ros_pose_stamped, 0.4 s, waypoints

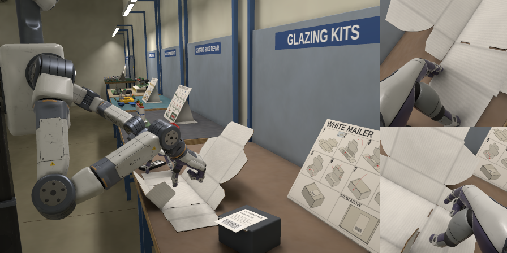R 423 -326 99, 2 35 -94, 99 -11 -1, 49, tips 14 3 124, 15 90 125, 6 43 75, -10 40 66, -21 39 60. L 503 58 15, 3 -1 -100, -76 65 -3, 96, tips 15 12 122, 21 -106 124, 4 -106 125, -13 -107 122, -28 -104 102. Base. Camera -102 -1285 480, 48 86 -18, 87 -49 -3
right_pose: {position: {x: 0.4233, y: -0.3260, z: 0.0989}, orientation: {x: -0.733, y: -0.657, z: -0.128, w: 0.124}}
right_gripper: {position: 0.0490}
right_thumb: {thumb_x: 0.0144, thumb_y: 0.0028, thumb_z: 0.1240}
right_index: {index_x: 0.0148, index_y: 0.0905, index_z: 0.1249}
right_middle: {middle_x: 0.0062, middle_y: 0.0431, middle_z: 0.0747}
right_ring: {ring_x: -0.0099, ring_y: 0.0403, ring_z: 0.0660}
right_little: {little_x: -0.0214, little_y: 0.0392, little_z: 0.0596}
left_pose: {position: {x: 0.5028, y: 0.0583, z: 0.0149}, orientation: {x: -0.417, y: 0.909, z: -0.012, w: 0.010}}
left_gripper: {position: 0.0960}
left_thumb: {thumb_x: 0.0149, thumb_y: 0.0115, thumb_z: 0.1220}
left_index: {index_x: 0.0211, index_y: -0.1057, index_z: 0.1242}
left_middle: {middle_x: 0.0039, middle_y: -0.1060, middle_z: 0.1252}
left_ring: {ring_x: -0.0125, ring_y: -0.1071, ring_z: 0.1218}
left_little: {little_x: -0.0281, little_y: -0.1044, little_z: 0.1022}
base: {forward: 0.0000, left: 0.0000, turn_left: 0.000}

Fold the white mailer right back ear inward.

right_pose: {position: {x: 0.4508, y: -0.4094, z: 0.0595}, orientation: {x: -0.670, y: -0.698, z: -0.174, w: 0.185}}
right_gripper: {position: 0.0489}
right_thumb: {thumb_x: 0.0143, thumb_y: 0.0023, thumb_z: 0.1240}
right_middle: {middle_x: 0.0061, middle_y: 0.0434, middle_z: 0.0748}
right_little: {little_x: -0.0211, little_y: 0.0393, little_z: 0.0597}
left_pose: {position: {x: 0.4989, y: 0.0647, z: -0.0072}, orientation: {x: -0.419, y: 0.908, z: -0.002, w: 0.002}}
left_gripper: {position: 0.0873}
left_thumb: {thumb_x: 0.0148, thumb_y: 0.0068, thumb_z: 0.1230}
left_middle: {middle_x: 0.0049, middle_y: -0.0948, middle_z: 0.1272}
